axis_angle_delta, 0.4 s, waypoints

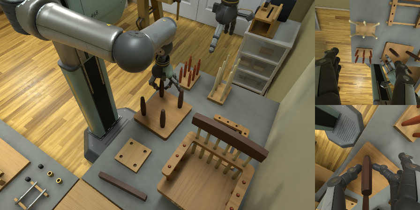R 350 55 93, 0 1 -100, 77 64 0, 22, tips 0 -22 144, 23 78 145, 0 18 146, -23 81 144. L 513 227 317, 0 0 -100, 0 -100 0, 126, tips 0 76 145, 23 -74 147, 0 -74 147, -23 -74 147. Base. Camera 694 -522 823, -33 52 -79, 84 54 0

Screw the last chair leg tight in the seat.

right position: -0.1 0.1 0.0; rotation: 0.00 0.00 1.00 15.1; gripper: 2.7; thumb: 0.0 -0.2 0.0; index: 0.0 0.0 0.0; middle: 0.0 0.3 0.0; ring: 0.0 0.0 0.0
left position: 0.0 0.0 0.0; rotation: 0.04 -0.99 0.11 0.1
base: 0.0 0.0 0.0
